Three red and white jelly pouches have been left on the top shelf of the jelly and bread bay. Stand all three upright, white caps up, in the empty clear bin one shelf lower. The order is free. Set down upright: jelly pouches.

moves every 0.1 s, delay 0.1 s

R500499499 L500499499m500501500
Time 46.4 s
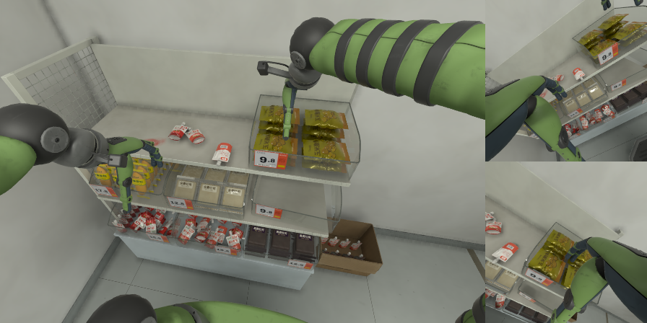C545 R530585375500600500518500598118t515472641i523610644m506610644e576524267 L441597330500600500482500402118t515527641i523390644m506390644e415539212

L501501507500501500500t500495502i500506500m500506500
L501505518500502500500t500489502i500512500m500512500
L502509532500504500500t500489501i500512500m500512500
R501500500 L502513543500505500500t500494502i500505500m500505500
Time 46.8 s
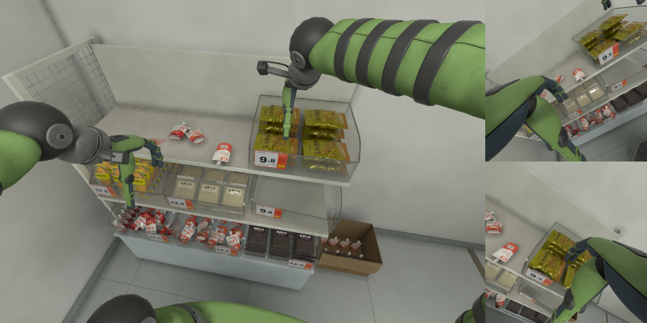C545 R530585375500600500518500598118t515472641i523610644m506610644e576524268 L441598333500600500481500402105t515519643i523399644m506399644e415538215

L502515552501506500500t500497502i500505500m500505500
L502517558501506500500t500497501m500503500
L503518562501507500500t500495501i500501500m500501500
L503519564501508500500t500492501i500503500m500501500
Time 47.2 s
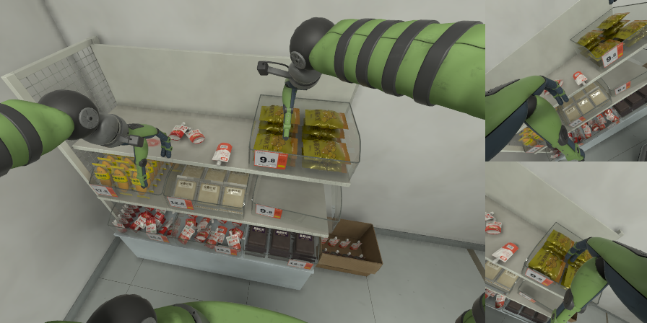C545 R530585375500600500518500598118t515472641i523610644m506610644e576524267 L442603351500600500474500403093t515514645i523406644m506405644e412530233

L503519564501508500500t500499500i500501500
L503520564501509500500t500498500i500504500m500502500
L503520564501509500500t500504499i500499500m500501500
L503520564501509500500t500501497m500499500
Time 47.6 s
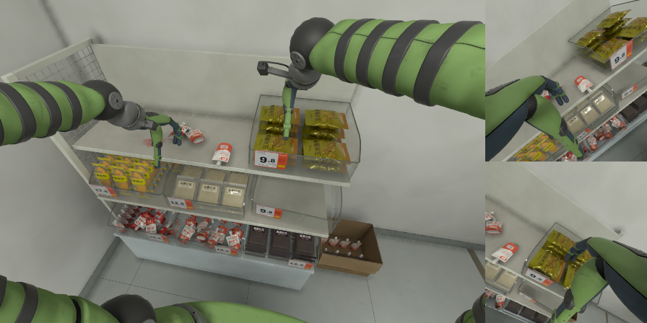C545 R530585375500600500518500598118t515472641i523610644m506610644e576524267 L443610373500600500465500407089t515511645i523408644m506406644e411526258

L502520563501509500500m500499500
L502521563501510500500
L502521563501510500500
L503522563502511500500t500499500
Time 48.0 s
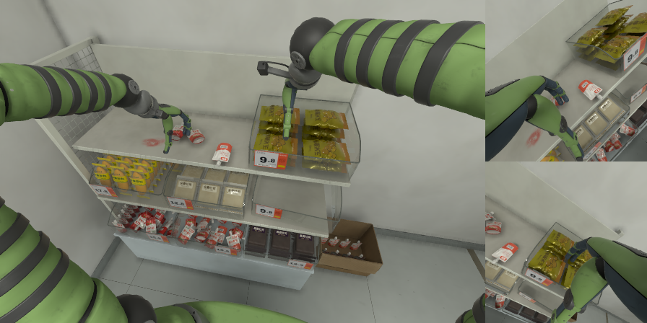C545 R530585375500600500518500598118t515472641i523610644m506610644e576524267 L443617394500600500454500411092t515513643i523406644m506406644e414527282

L503522563502512500500
L503523562501513500500
L503524562501514499500
L503526561501515499500
